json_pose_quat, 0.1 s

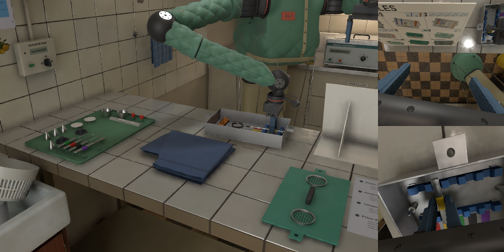R 533 -254 24, 0 0 -100, 81 -59 0, 16. L 657 4 397, 0 0 -100, -81 -59 0, 110. Base. Camera 1707 -850 589, -90 18 -40, 20 98 0
{"right": {"position": [0.533, -0.254, 0.024], "rotation": [0.001, 0.892, 0.451, 0.001], "gripper": 0.016}, "left": {"position": [0.657, 0.004, 0.397], "rotation": [0.001, -0.892, 0.452, 0.001], "gripper": 0.110}, "base": [0.000, 0.000, 0.000]}

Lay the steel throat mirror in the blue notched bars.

{"right": {"position": [0.533, -0.255, 0.028], "rotation": [0.002, 0.892, 0.451, 0.002], "gripper": 0.026}}
